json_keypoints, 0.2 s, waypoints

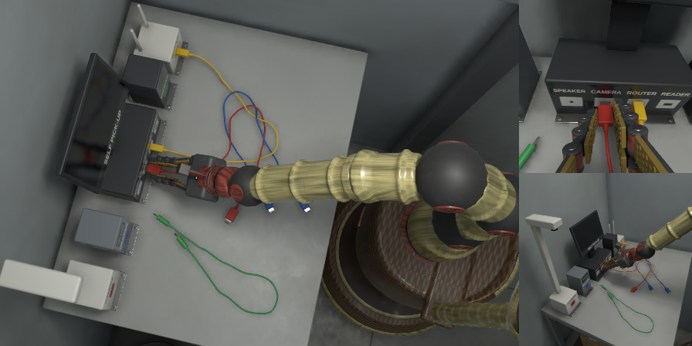R 697 108 66, 78 1 -63, 11 -99 12, 20. Camera 393 317 1491, 6 -19 -98, -94 -33 0
{"arm": {"points": [604.1, 106.8, 141.2, 695.1, 127.9, 63.2, 699.6, 88.0, 68.1]}}

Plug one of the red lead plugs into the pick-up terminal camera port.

{"arm": {"points": [609.8, 107.0, 142.6, 701.9, 118.5, 66.0, 704.4, 98.9, 68.6]}}
